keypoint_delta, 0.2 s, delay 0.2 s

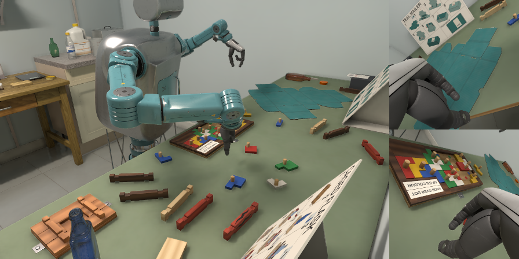R 100 460 803, 0 100 0, 23 0 97, 12, tips 15 28 125, 15 66 125, 7 44 74. L 225 336 1519, 0 100 0, -95 0 32, 12, tips 15 -27 125, 15 -66 126, 6 -44 74. Base. Camera 1310, -1 43 90, 100 3 0

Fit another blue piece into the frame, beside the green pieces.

R505511410498500495500499504t500500500i500500500m500500500 L500500500496501502505501499t500500500i500500500m500500500
